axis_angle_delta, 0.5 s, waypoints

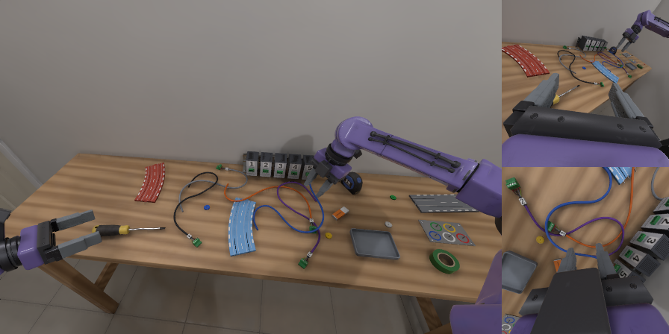R 524 -337 913, 9 25 -96, 91 38 18, 40. L 530 280 941, 38 -90 -22, -89 -42 19, 94. Base. Camera 131 -22 1413, 72 -20 -67, -27 -96 0

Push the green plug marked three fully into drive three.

right position: -1.2 0.4 0.1; rotation: 0.20 0.40 0.89 24.2
base: 0.0 0.0 0.0
